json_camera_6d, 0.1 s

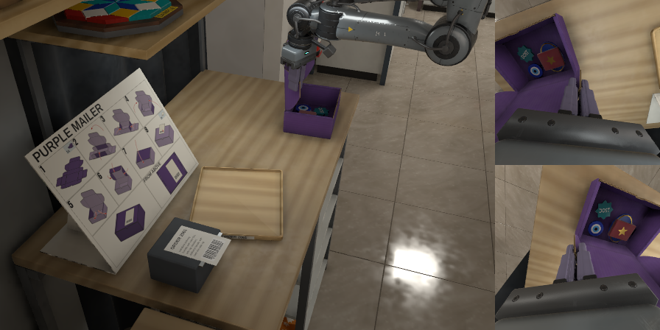R 198 -355 1537, -7 84 53, 22 53 -82, 8. L 136 -228 1356, -4 77 64, -70 44 -56, 8. Base. Camera 771, 1 -81 -58
{"right": {"position": [0.198, -0.355, 1.537], "rotation": [0.973, -0.060, 0.224, 0.221, 0.534, -0.816], "gripper": 0.008}, "left": {"position": [0.136, -0.228, 1.356], "rotation": [0.711, 0.471, -0.521, -0.702, 0.438, -0.561], "gripper": 0.008}, "base": [0.000, 0.000, 0.000]}

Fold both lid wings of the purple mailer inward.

{"right": {"position": [0.202, -0.350, 1.529], "rotation": [0.995, 0.045, 0.088, 0.048, 0.561, -0.827], "gripper": 0.006}, "left": {"position": [0.144, -0.232, 1.361], "rotation": [0.816, 0.404, -0.413, -0.575, 0.496, -0.650], "gripper": 0.007}, "base": [0.000, 0.000, 0.000]}
